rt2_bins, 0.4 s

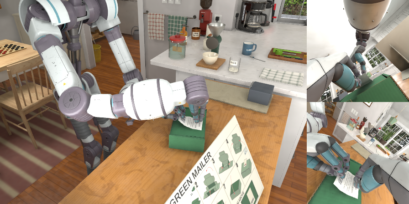R 760 -96 112, 4 9 -99, -11 99 9, 0, tips 21 50 153, 30 65 155, 6 63 154. L 688 -116 111, 85 25 -47, -45 -13 -88, 0, tips 21 -50 152, 29 -64 154, 5 -65 154. Base. Camera 1015 -936 725, -42 74 -52, 88 48 -2

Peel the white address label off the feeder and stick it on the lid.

0 128 128 108 128 128 128 255 129 132 127 127 125 127 128 127 128 128 128 128 128 128 128 255 127 131 130 128 126 129 128 126 129 128 128 128
